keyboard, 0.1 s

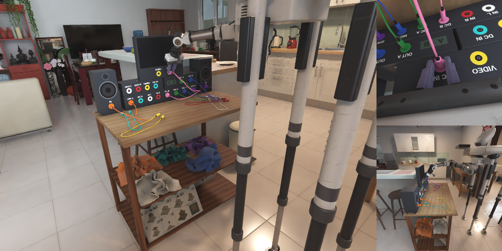R -123 205 1410, -31 84 45, -82 0 -57, 22. Base. Camera 1209, -2 39 92, 100 5 0

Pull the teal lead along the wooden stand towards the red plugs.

> d2 r3 s2
